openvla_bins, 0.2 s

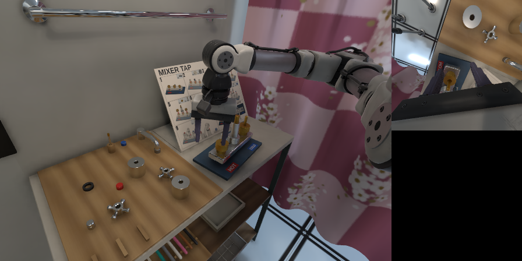R 42 23 568, -5 85 52, -99 -12 11, 63. Base. Camera 451, 5 -85 -53

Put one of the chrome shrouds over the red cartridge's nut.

113 143 118 130 80 98 145 128 128 128
